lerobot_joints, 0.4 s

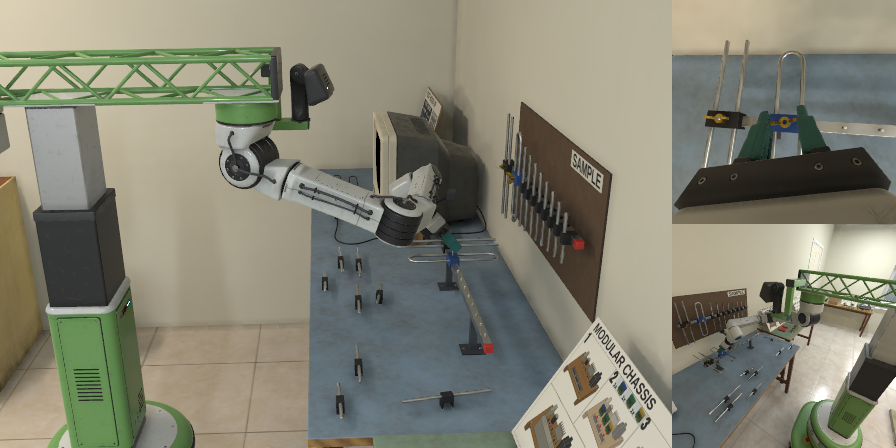R joints 22 71 -91 100 -145 76 68, 855 266 157, 61 15 -78, 24 -97 0, 35. Torso joints 471. Base. Camera 540 -1680 978, -1 93 -36, 100 0 -2
{"j1.pos": 21.7, "j2.pos": 70.9, "j3.pos": -91.4, "j4.pos": 100.4, "j5.pos": -145.0, "j6.pos": 76.1, "j7.pos": 68.3, "grip.pos": 37, "t1.pos": 470.7, "forward.pos": 0.0, "left.pos": 0.0, "turn_left.pos": 0.0}

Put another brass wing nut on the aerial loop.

{"j1.pos": 21.7, "j2.pos": 70.6, "j3.pos": -91.6, "j4.pos": 100.0, "j5.pos": -145.4, "j6.pos": 75.7, "j7.pos": 68.3, "grip.pos": 26, "t1.pos": 470.7, "forward.pos": 0.0, "left.pos": 0.0, "turn_left.pos": 0.0}
